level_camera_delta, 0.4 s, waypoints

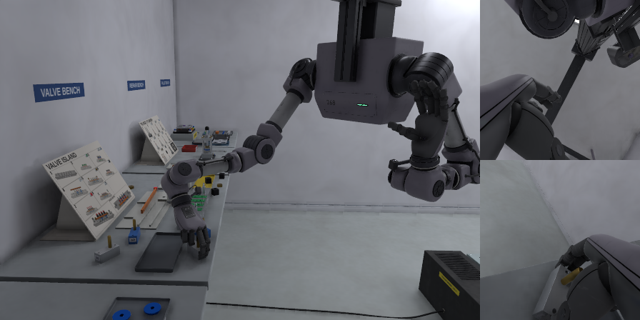R -130 522 967, 0 100 0, 60 0 -80, 64, tips 15 8 124, 24 87 126, 5 87 125, -11 40 62, -27 38 56. L 389 62 804, -71 -62 -32, -57 78 -26, 96, tips 15 12 123, 26 -105 124, 5 -106 125, -16 -106 122, -40 -102 103. Base. Camera 545, 0 24 97, 100 -1 0

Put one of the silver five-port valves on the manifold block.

R500492500500500500485t502526497i499487500m500486498r500501496l500501497 L500500500500500499500t500500500i500500500m500500500 B500500500
